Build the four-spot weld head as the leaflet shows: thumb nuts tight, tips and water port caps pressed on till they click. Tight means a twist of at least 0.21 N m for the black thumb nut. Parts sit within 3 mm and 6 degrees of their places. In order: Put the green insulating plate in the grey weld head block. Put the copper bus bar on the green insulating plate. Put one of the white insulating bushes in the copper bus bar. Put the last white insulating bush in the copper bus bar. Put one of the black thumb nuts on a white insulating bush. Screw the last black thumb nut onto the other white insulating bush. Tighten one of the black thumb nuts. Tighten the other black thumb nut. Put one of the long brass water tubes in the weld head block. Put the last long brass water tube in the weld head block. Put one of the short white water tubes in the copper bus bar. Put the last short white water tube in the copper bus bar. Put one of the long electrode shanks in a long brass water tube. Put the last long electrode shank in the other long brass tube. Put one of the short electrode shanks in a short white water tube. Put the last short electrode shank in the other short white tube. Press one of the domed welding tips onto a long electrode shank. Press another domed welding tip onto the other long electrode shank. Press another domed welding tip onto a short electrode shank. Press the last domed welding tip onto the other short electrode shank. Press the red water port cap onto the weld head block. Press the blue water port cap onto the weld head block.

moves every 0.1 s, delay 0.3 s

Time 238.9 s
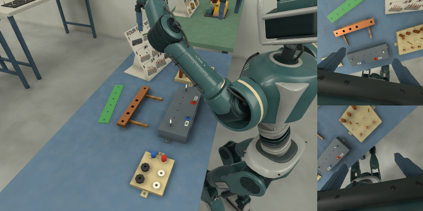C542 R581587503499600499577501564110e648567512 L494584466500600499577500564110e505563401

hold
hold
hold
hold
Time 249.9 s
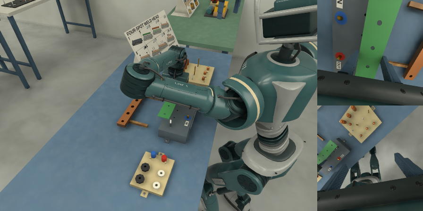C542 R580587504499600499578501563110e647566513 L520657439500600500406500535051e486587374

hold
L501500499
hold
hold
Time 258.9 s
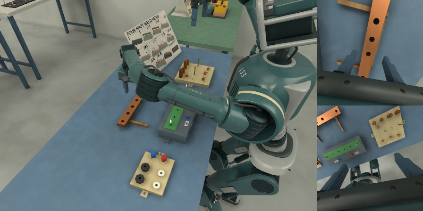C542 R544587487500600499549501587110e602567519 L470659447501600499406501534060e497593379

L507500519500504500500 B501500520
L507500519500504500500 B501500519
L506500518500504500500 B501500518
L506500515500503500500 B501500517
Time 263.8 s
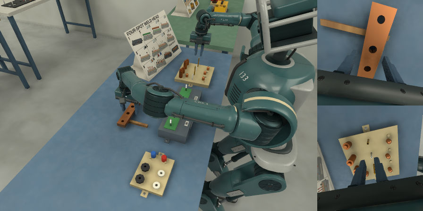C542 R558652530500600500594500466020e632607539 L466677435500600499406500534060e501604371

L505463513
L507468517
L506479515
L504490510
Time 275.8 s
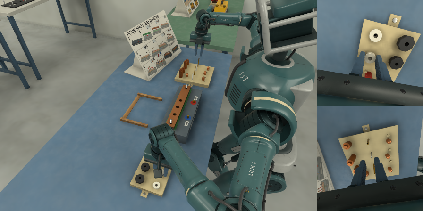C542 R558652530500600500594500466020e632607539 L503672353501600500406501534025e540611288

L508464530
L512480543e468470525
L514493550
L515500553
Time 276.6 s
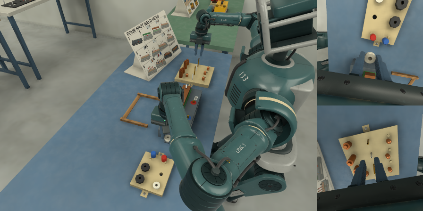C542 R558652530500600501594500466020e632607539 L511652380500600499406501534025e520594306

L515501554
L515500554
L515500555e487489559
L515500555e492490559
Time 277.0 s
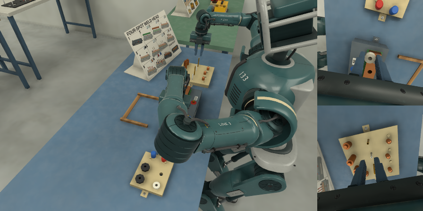C542 R558652530500600501594500466020e632607539 L517652402500600499406501534025e509585329

L515500554e496494557
L514500554e500497557
L514500554e504499556
L515500554e507501555
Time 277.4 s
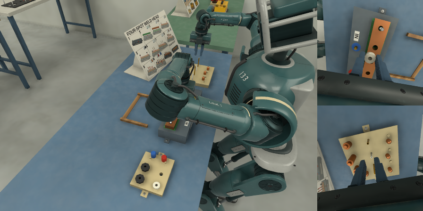C542 R558652530500600501594500466020e632607539 L523652424500600499406500534025e506581354

L515500553e511503554
L514500553
L514500551
L511500543
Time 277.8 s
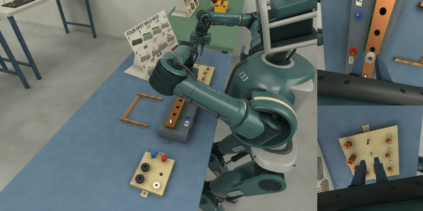C542 R558652530500600501594500466020e632607539 L530652446500600499406500533025e509581377

L508500533
L504500518
L501500507500500500500
hold
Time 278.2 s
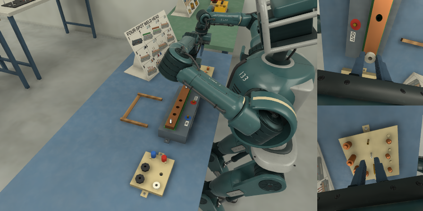C542 R558652530500600501594500466020e632607539 L535652464500600499406500534025e515584394

hold
L499504499
L499508500
L500511500
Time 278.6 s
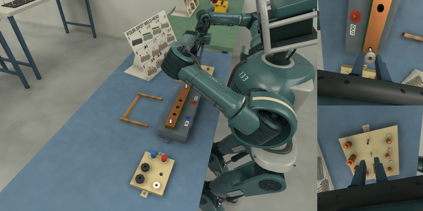C542 R558652530500600500594500466020e632607539 L535652466500600499406500534025e516584395

L500511500
L500513500
L500515500
L500513500
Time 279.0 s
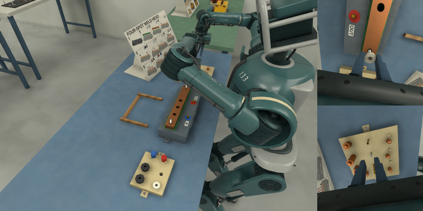C542 R558652530500600500594500466020e632607539 L535656466500600499406500534025e515586396

L500509500
hold
hold
hold
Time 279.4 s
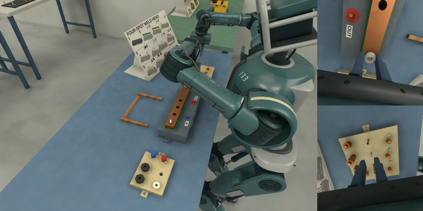C542 R558652530500600500594500466020e632607539 L535661466500600499406500533025e515588396

hold
L500502500
hold
L501502500
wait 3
L500503500
hold
hold
L500502500502500503500
L500502500503500506500
L499501500499500505500
L499501500493500501500
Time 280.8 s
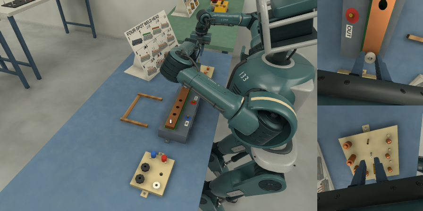C542 R558652530500600501594500466020e632607539 L535661466499600499406500533025e515588396

L499501499492500496500
L500501499495500493500
L500501499500500492500
L501500500503500493500
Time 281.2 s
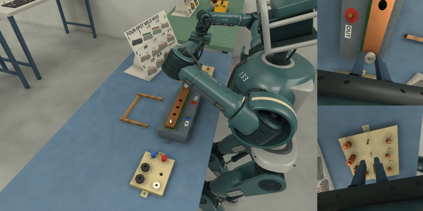C542 R558652530500600500594500466020e632607539 L535661466495600495406497534025e517588399

L501500500506500496500
L501500501508500499500
L501500501508500503500
L500500502505500506500
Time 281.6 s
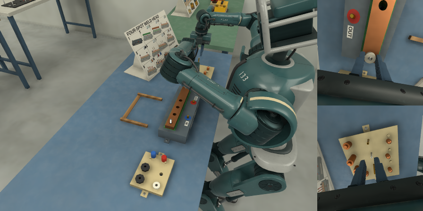C542 R558652530500600500594500466020e632607539 L535661466505600496406506534025e514590396

L499500501501499508500
L499500501497499507500
L499500501496500502500
L500501500496500496500
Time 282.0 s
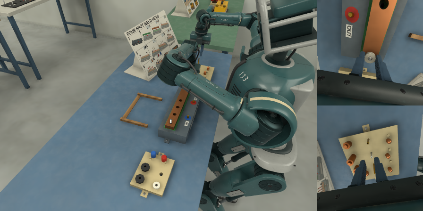C542 R558652530500600500594500466020e632607539 L535661466500600505406498534025e514588394

L500501500498500495500
hold
hold
hold
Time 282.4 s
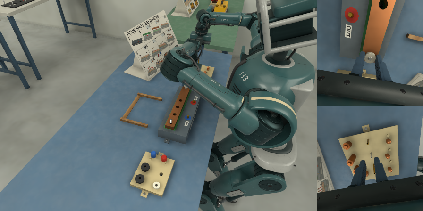C542 R558652530500600500594500466020e632607539 L535661466499600500406500533025e514589396

L500505500e502498502
L500509500500500500515e501500502
L500507500500500500513
L500503500
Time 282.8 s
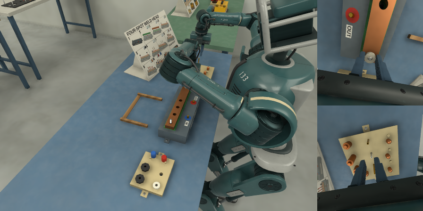C542 R558652530500600500594500466020e632607539 L535661466500600499406500533025e515589396

hold
L500498500
L500485499
L498471494
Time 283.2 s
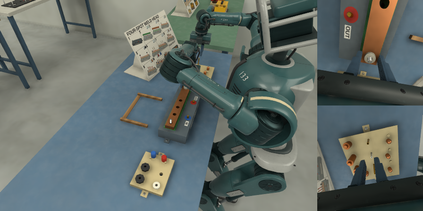C542 R558652530500600500594500466020e632607539 L535664466500600499406500533038e515589397

L494470478
L488478461500500500505
L485490449
L484498445
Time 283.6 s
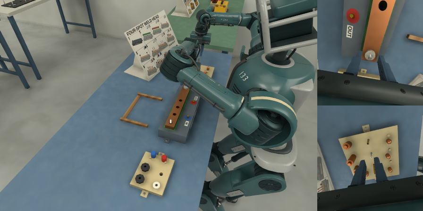C542 R558652530500600500594500466020e632607539 L534656464500600500406500534038e514584392

L484502443499500500497
L483503443e492497444
L484503443
L484503443
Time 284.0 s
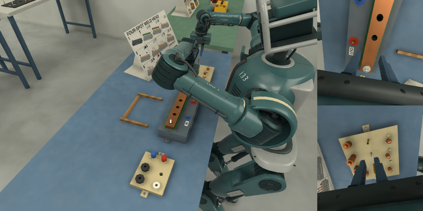C542 R558652530500600500594500466020e632607539 L528652443500600500406500534043e507581370

L484503443
L483504442
L483504443e512510438
L483503443e518511439
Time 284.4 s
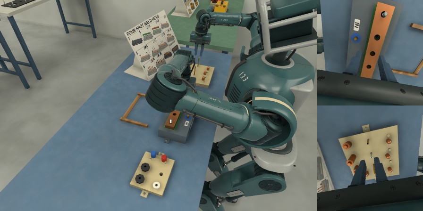C542 R558652530500600500594500466020e632607539 L522653420500600500406500534040e506582345

L484503443e523515440
L484503443e527521442
L483503443e531524446
L483503443e535526450
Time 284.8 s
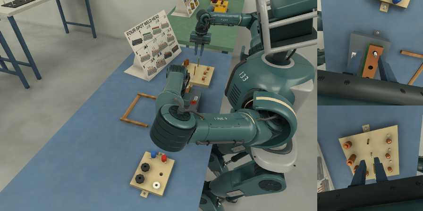C542 R558652530500600500594500466020e632607539 L515655396501600500406501534040e513588320

L483503442e538529455
L483503443e539531461
L483503442e540531467
L483504443
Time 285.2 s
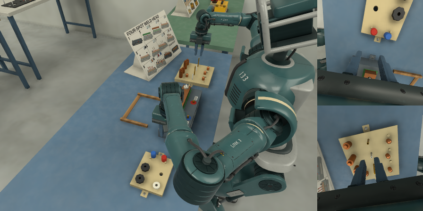C542 R558652530500600500594500466020e632607539 L508656373501600500406501534040e527599298

L484512448
L487523457
L492536473
L496544489
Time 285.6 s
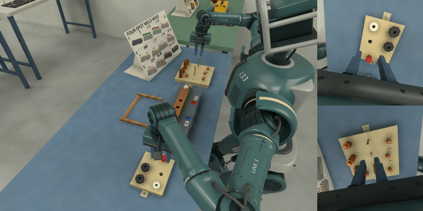C542 R558652530500600500594500466020e632607539 L502657350501600500406501534040e543611286

L499539498
L500528500
L500515500
hold
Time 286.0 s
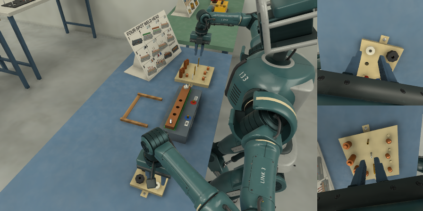C542 R558652530500600500594500466020e632607539 L499673341502600500406502534040e547615284

hold
hold
L500500500500500500460
hold
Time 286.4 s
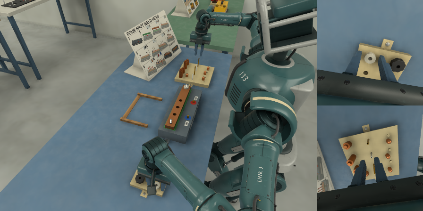C542 R558652530500600500594500466020e632607539 L499678341501600499406501534040e547615284

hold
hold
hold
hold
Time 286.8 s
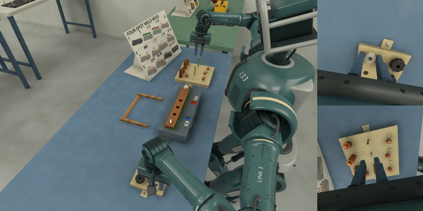C542 R558652530500600500594500466020e632607539 L499678341501600499406501534026e547615284

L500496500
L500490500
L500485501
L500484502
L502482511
